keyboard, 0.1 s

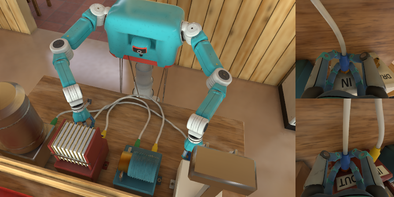R -258 943 542, 18 94 -31, 45 -35 -82, 24, tips 0 -15 121, 18 0 122, 0 22 123, -20 0 122. L 245 942 408, 5 97 -24, 89 7 46, 24, tips 0 15 120, 18 0 121, 0 -22 122, -20 0 122. Base. Camera 1011, 4 78 62, 100 -5 0

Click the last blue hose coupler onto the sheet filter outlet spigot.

R> x15 L> s2 x15
